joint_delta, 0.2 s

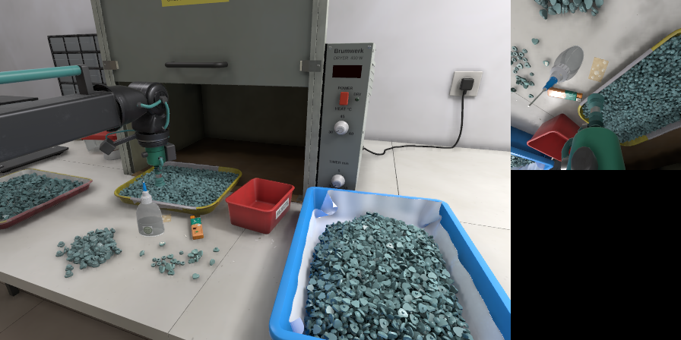R joints -7 92 207 230 0 -92 22, 960 116 91, 0 0 -100, 25 97 0, 40. Torso joints 560. Camera 558 -407 373, 78 51 -37, 54 -84 -1

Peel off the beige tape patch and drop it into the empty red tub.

R500489501501500512501500
